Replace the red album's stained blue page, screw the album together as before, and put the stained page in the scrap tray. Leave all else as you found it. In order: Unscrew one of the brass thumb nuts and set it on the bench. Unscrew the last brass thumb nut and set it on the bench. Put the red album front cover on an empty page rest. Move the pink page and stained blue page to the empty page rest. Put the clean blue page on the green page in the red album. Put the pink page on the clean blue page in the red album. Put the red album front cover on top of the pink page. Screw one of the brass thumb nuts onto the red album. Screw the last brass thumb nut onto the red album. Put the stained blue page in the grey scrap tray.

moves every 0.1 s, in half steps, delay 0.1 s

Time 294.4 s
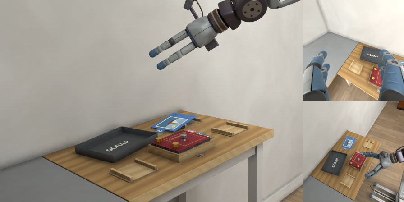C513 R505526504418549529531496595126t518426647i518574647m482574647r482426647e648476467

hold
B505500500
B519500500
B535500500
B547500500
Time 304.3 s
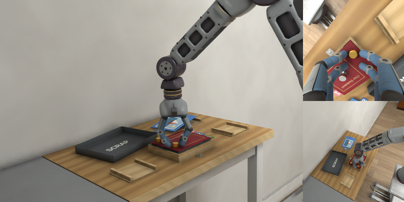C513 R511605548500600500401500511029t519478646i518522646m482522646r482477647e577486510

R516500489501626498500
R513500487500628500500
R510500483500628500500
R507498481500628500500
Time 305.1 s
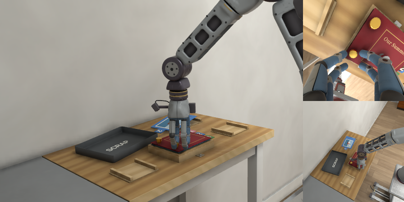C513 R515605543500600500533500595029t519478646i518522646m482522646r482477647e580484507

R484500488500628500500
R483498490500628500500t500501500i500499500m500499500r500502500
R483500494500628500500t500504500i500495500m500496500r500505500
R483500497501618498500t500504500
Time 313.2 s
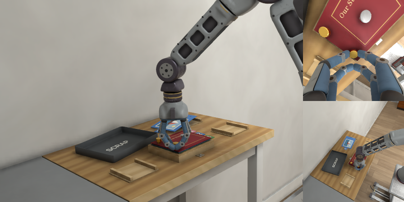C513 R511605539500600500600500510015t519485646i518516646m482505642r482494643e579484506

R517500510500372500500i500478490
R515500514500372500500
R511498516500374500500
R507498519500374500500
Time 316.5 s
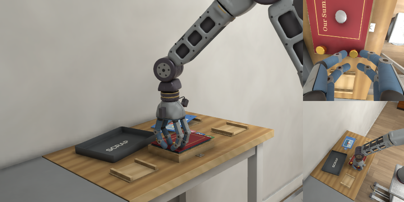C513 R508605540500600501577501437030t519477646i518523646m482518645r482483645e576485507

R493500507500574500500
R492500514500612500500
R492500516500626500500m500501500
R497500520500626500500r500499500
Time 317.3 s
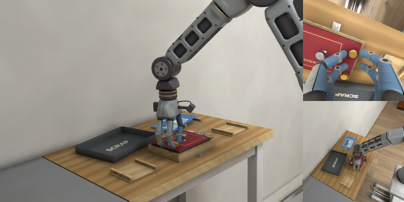C513 R507605547500600501437500422030t519477646i518523646m482522646r482477647e575487510

R517500510500626500500
R519500507500626500500
R518500504502626501500
R517500499502628501500
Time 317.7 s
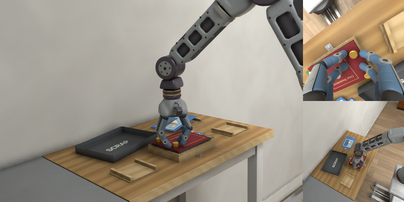C513 R510605548500600500401500489030t519477646i518523646m482522646r482477647e577486510

R518500494500628500500
R518500490500628500500
R515500488500626500500
R512500484500626500500
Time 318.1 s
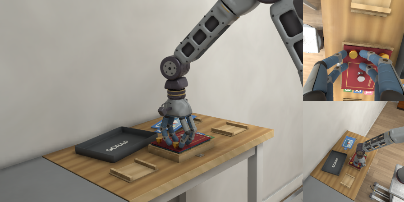C513 R514605546500600501438499578030t519477646i518523646m482522646r482477647e580484508

R506500483500628500500
R503500480500628500500
R498500480500626500500
R494500482500626500500
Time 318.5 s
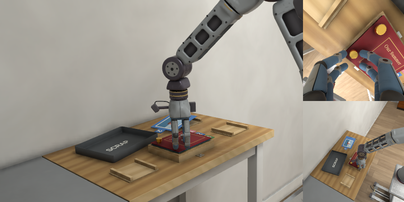C513 R515605543500600501511499599030t519477646i518523646m482522646r482477647e581484507

R491500485500628500500
R487500487500628500500
R486500489502628501500
R484500492502628501500t500503500i500497500m500497500r500503500
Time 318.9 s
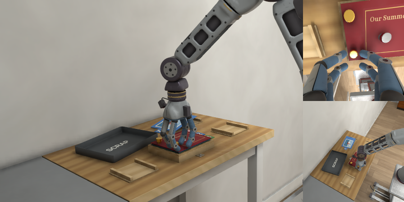C513 R513605540500600501585500553030t519477646i518523646m482522646r482477647e580484506

R482500496500626500500t500506500i500494500m500495500r500505500
R484500500500600500500t500504500
R493500500500552500500t500504500i500496500m500495500r500505500
R498500499500516500500t500504500i500496500m500495500r500505500
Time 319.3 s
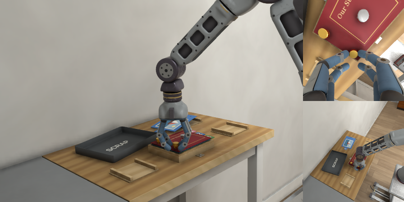C513 R510605539500600501598500479020t519482646i518518646m482518646r482482647e578484506

R500500500t499500500i500499500m500498500r500502500
Rt500510496i500484494m500486494r500514494
R504500500500472500500t500520490i500470485m500473485r500527485
R512500500500426500500t500525487i500465479m500469481r500531481
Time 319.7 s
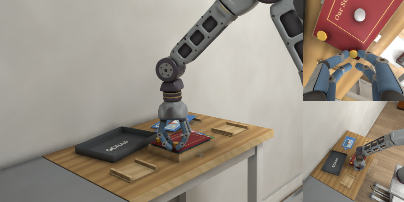C513 R510605539500600501598500478016t519484646i518516646m482508643r482492643e578485506

R518500502500388500500t500523488i500467481m500478487r500522487
R518498504500374500500t500524488i500466481r500522487
R515498509500372500500i500467482r500522488
R513498513500374500500t500523489
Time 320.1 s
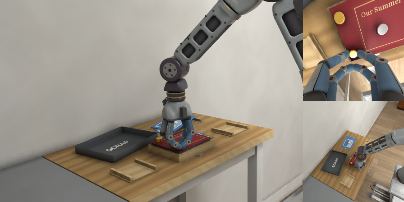C513 R513605540500600501585500552015t519485646i518515646m482505642r482495642e580484506

R511500516500374500500
R508498517500372500500m500479488
R503498518500372500500t499522490i500468483m500479489r500520488
R498498518500372500500m500480489
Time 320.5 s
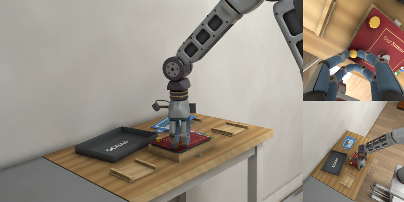C513 R515605544500600501502499600015t519485646i518515646m482505642r482495642e581483507

R494500517500372500500t500521490i500469484r500519489
R490500517500372500500i500470485m500481490r500518490
R487498513501374498500t500520491i500471485m500482490r500517490
R484498511501374498500t500519491i500472486m500483491r500517491
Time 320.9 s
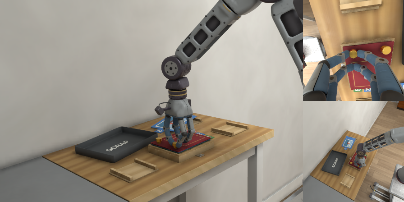C513 R514605547499600501430499572015t519485646i518515646m482505642r482495642e580484508

R481500507500372500500r500516491
R482500503498372499500t500518492i500473487m500484492
R480498497498372499500r500516492
R481500493500372500500r500515492
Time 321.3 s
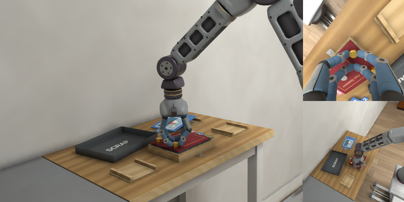C513 R510605548500600501400500491015t519485646i518515646m482506643r482495642e577486510

R483500490500372500500i500474487m500485492
R487498487500374500500
R489500484500374500500
R493500481500372500500t500517492i500475488r500514492
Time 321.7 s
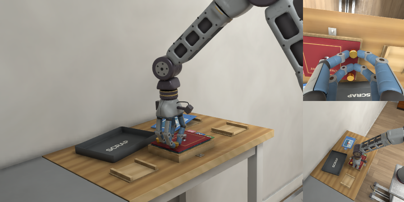C513 R507605546500600501445501416015t519485646i518515646m482505643r482495643e575486509

R497500482500372500500
R503498480500372500500
R504500482500374500500
R509500482501374498500
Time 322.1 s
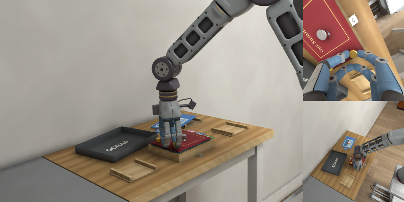C513 R507605542499600501532501405015t519485646i518515646m482505643r482495643e575486508

R510500487501400498500
R506500494500446500500
hold
R500500500
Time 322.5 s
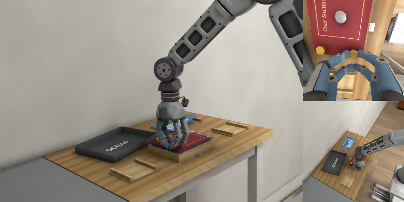C513 R508605540499600501578501437015t519485646i518515646m482505643r482495643e577485506

hold
R500496500
R500492500
R500492500
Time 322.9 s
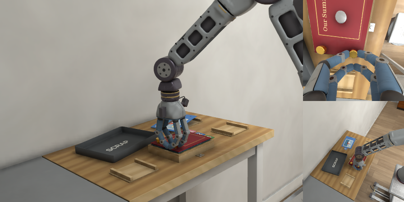C513 R508604540499600501578501437015t519485646i518515646m482505643r482495643e577485506

hold
R500498500
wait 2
R476472497
R448450494500504500500
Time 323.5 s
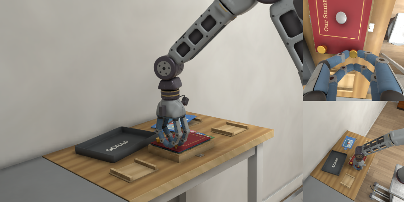C513 R508603540499600501578501437015t519485646i518515646m482505643r482495643e577485506

R417456489500508500500
R400482488499510497500
R387498485498510499500
R386500484500512500500
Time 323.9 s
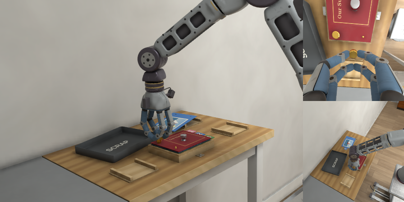C513 R493596538500600501575501433015t519485646i518515646m482505643r482495643e570488506

R387500485502512501500
R387502485500512500500
R389510486499512502500
R396522486499510502500
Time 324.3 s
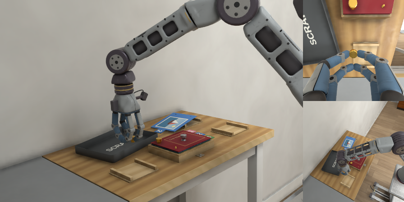C513 R470596535501600501569501427015t519485646i518515646m482505643r482495643e554499507

R416544488
R435562491502504501500
R452570494
R465562495
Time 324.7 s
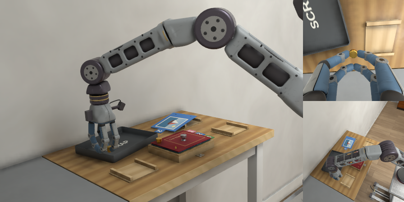C513 R451606532501600501565501424015t519485646i518515646m482505643r482495643e537516508

R480548497
R494530499
R500514500
hold
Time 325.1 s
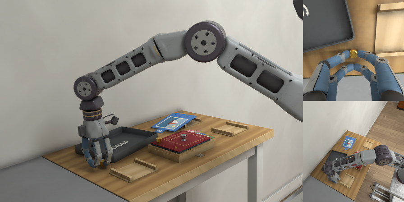C513 R447614532500600501565501424015t519485646i518515646m482505643r482495643e534520508

hold
hold
R500500500t500509497i499487495m500493497r500507497
Rt500500499i500499500m500499500r500501500
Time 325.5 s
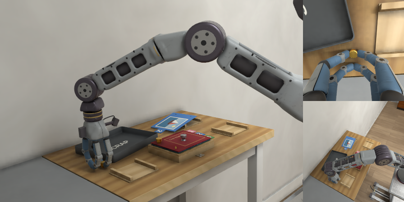C513 R447615532500600502565501424015t519485646i518515646m482505643r482495643e534520508

Rt500499500i500501500m500501500r500499500
hold
Rt500499500m500500499
Ri500501500m500501500r500499500
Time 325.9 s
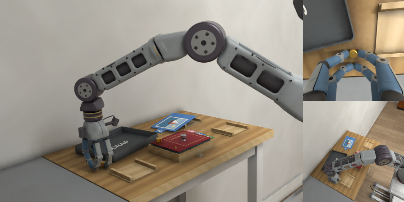C513 R447615532500600502565501424020t519482646i518517646m482507643r482493643e534520508

Rt500496499i500505499m500505500r500495500
Rt500492500i500509500m500513502r500487502
Ri500506501m500514503r500486503
Rt500497501i500503501m500511503r500489503
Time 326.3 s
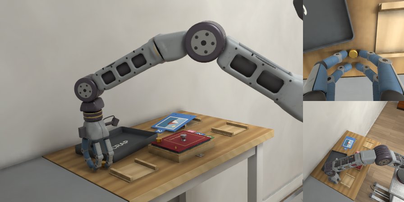C513 R447615532500600502565501424033t519475646i518524646m482518645r482482645e534520508

Rm500507501r500493501
Rm500504501
R503482502t500499500i500501500m500503500r500497500
R510452506
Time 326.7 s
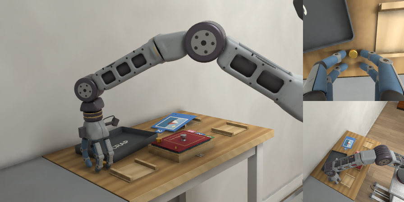C513 R447615532500600502565501424034t519475647i518525647m482524646r482476646e534520508

R526424516499506502500
R542414523500516504500
R553424528502538508500
R555446529503564514500
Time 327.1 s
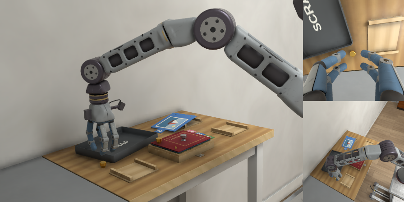C513 R455598536497600502554504416036t519474647i518526647m482526646r482475646e544508509

R552470527501584517500
R546482524499590521500
R542488523496590521500
R541488521494590522500
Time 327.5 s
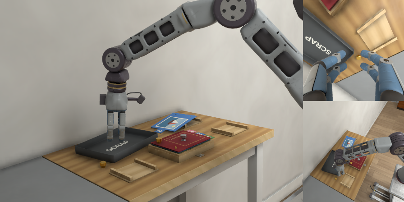C513 R463594541486599506504507400036t519474647i518526647m482526646r482475646e554499508

R542490523490590520500
R545492523487590518500
R545498525483590516500
R547498527481590512500
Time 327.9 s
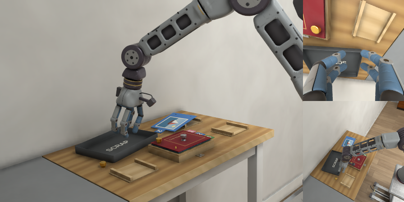C513 R472592546478597510443496418036t519474647i518526647m482526646r482475646e565491507

R547502527480590506500
R549504528477590500500
R550508529477590495500
R549510530477590491500
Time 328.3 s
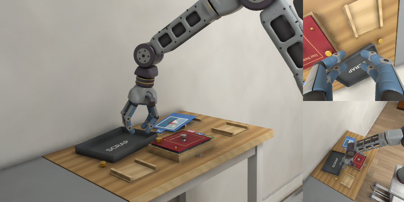C513 R482592551480598509406484469036t519474647i518526647m482526646r482475646e570488509

R549512530480590487500
R551512531482590487500
R553514532488588485500
R556522532491586485500
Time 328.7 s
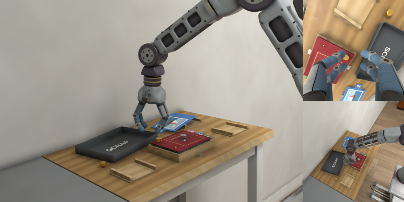C513 R494595558494600504409493540036t519474647i518526647m482526646r482475646e571489514

R543524526493566489500
R523514512496534495500
R505504503
hold
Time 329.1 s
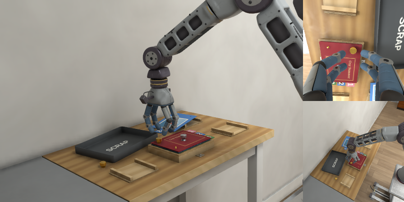C513 R500598562499600501425499566036t519474647i518526647m482526646r482475646e571490516

hold
R502518501
R502534501
R502538501
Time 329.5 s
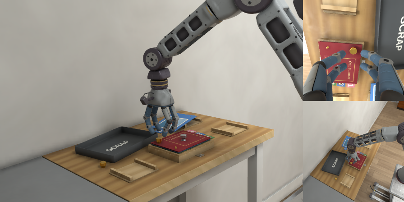C513 R500600562499600501425499566036t519474647i518526647m482526646r482475646e571491516

R501526498
R500516500
R500506500
hold
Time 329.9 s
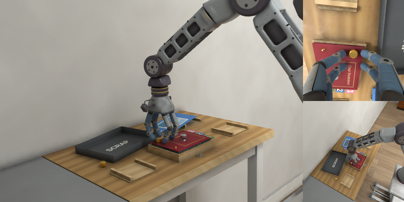C513 R500605562499600501425499566036t519474647i518526647m482526646r482475646e569492518

Rt500502500i500498500m500499501r500501501
Rt500505500i500494500m500496501r500504501
Rt500509500i500491500m500492500r500508500
Rt500510500m500490500r500510500
Rt500505500i500494500m500494500r500506500
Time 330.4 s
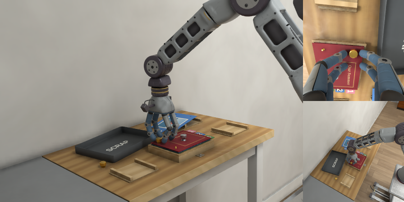C513 R500605562499600501425499566026t519479647i518521647m482522647r482478647e569492518

Rt500502500i500495500m500494500r500506500
Rt500506498i500491497m500493497r500508497
Rt500516494i500478490m500480491r500520491
Rt500522489i500469483m500474485r500526485
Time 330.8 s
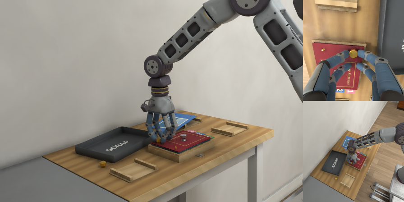C513 R500605562499600501425499566018t519483647i518517647m482513646r482487646e569492518

Rt500519491i500473487m500483491r500516491
Rt500516493i500477489m500489494r500511494
Rt500514493i500478490m500490495r500510495
Rt500514494i500479491m500491496r500509496
R499500502498492499500t500513494i500480491m500492496r500508496
R492500505498450499500t500514494m500491496r500509496
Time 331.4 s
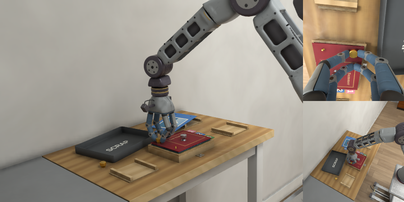C513 R500605562499600501424499566015t519485646i518516647m482506643r482495643e569492518

R487498506498406499500
R482498506500380500500
R480500502500374500500
R480500497500372500500
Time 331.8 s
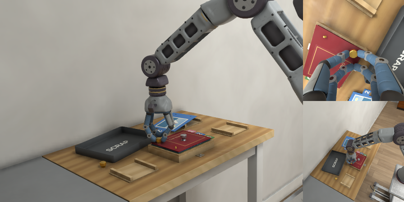C513 R498605563500600501401500517015t519485646i518516647m482506643r482494643e567494519

R483500494498374499500
R486498489498374499500
R488498485499374502500
R492498483499372502500
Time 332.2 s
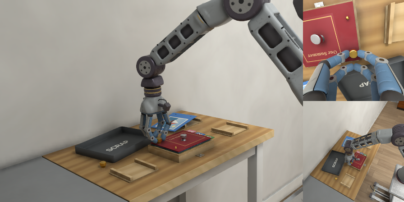C513 R494605562501600500425501434015t519485646i518516647m482506643r482494643e564495519

R495500481500372500500
R500500481500374500500
R503498480500374500500
R509500482500374500500
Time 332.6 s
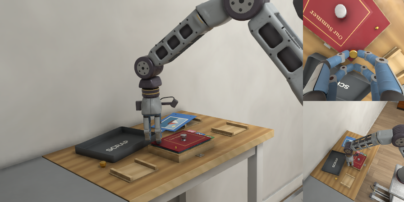C513 R493605558500600501505501400015t519485646i518516647m482506643r482494643e564495517

R510500483500382500500t500511496i500484494m500493497r500507497
R508500491498422499500t500504499i500495498m500498499r500502499
Rt500500499i500501500m500501500r500499500
R500500500t500500499
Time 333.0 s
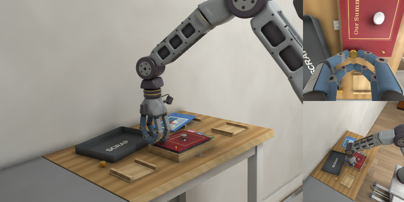C513 R494605555500600501573500431016t519484647i518516647m482506643r482494643e565493516

Rt500499500
Ri500501500m500501500r500499500
Rt500497500i500503500m500503500r500497500
Rt500494499i500506499m500509501r500490501
Rt500495500i500504500m500511503r500489503
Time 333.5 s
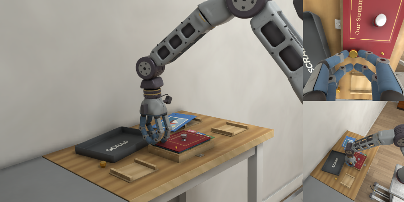C513 R494605555500600500574500433023t519481647i518519647m482509643r482491643e565493516

Rt500498500m500510503r500490503
R500500500500508500500m500507502r500493502
R496500507500548500500
R493500512502594501500
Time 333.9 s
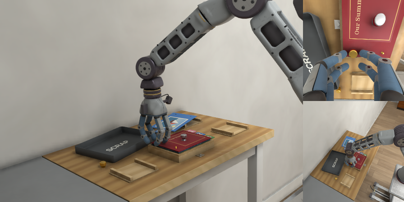C513 R494605555500600500571500429030t519477646i518523647m482521646r482479646e565493516

R492500516500622500500
R496500518500628500500
R499500521501628498500r500499500
R503500518501626498500
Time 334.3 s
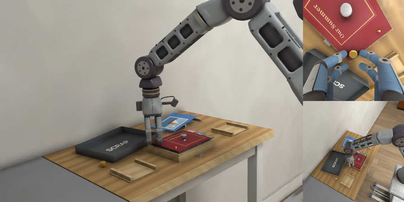C513 R493605559500600500495500400030t519477646i518523647m482522646r482478646e564495517

R508500517500626500500
R512500515500628500500
R516498512500628500500
R516500508501626498500
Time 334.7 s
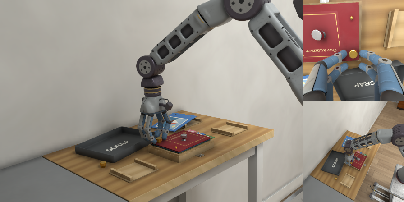C513 R495605562500600500419500442030t519477646i518523647m482522646r482477646e565495519

R518500504501626498500
R519500500500628500500
R519500495502628501500
R519500493501626498500
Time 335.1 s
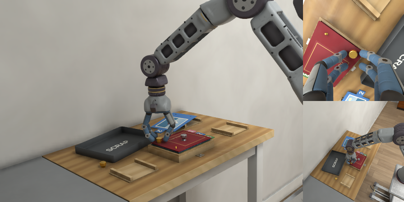C513 R499605563500600500404500527030t519477646i518523647m482522646r482477646e567494519

R515500488501626498500
R513500487500628500500
R507500481502628501500
R504500482500628500500
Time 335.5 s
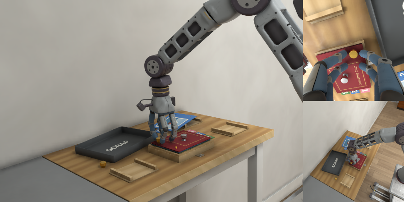C513 R502605560500600500461500592030t519477646i518523647m482522646r482477646e569492517

R500500481500626500500
R496500483500626500500
R492500483501628498500
R489500484501628498500
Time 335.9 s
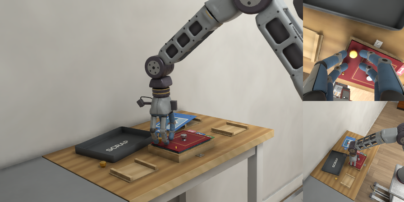C513 R501605557500600500547500588030t519477646i518523647m482522646r482477646e570491516

R484500488500628500500
R482500491500626500500t500501500i500498500m500499500r500501500
R482500496500626500500t500505500i500494500m500496500r500505500
R482500498501618498500t500508500
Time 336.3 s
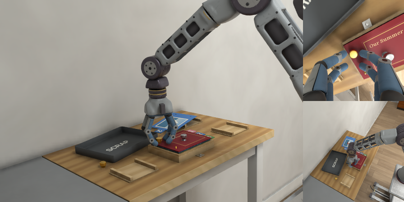C513 R498605554500600500598500518028t519478646i518522647m482521646r482478646e568491515

R488500500500578500500t500505500i500494499m500496500r500505500
R496502500500532500500t500505500i500495499m500496500r500505500
Rt500499500i500499500m500496500r500505500
R500500500t500502499i500498499m500499500r500501500
